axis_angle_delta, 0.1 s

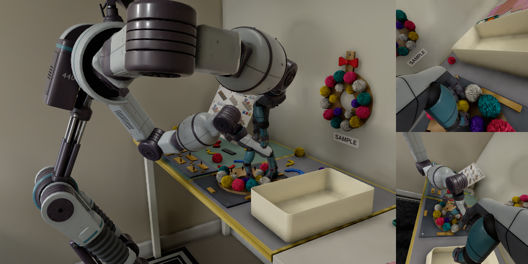R 440 -381 259, 0 0 -100, 50 86 0, 49, tips 21 23 153, 33 93 154, 9 93 154. L 548 -214 42, 0 1 -100, -87 49 1, 32, tips 21 -32 153, 33 -84 155, 9 -84 155. Base. Camera -213 -1273 620, 42 86 -29, 89 -45 -5

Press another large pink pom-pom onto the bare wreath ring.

right gripper: 4.9; thumb: 0.1 0.0 0.0; index: 0.0 -0.1 0.0; middle: 0.0 -0.1 0.0
left position: 0.1 0.0 1.8; rotation: -0.22 -0.69 -0.69 0.4; gripper: 3.1; thumb: 0.0 0.0 0.0; index: 0.0 0.1 0.0; middle: 0.0 0.1 0.0
base: 0.0 0.0 0.0
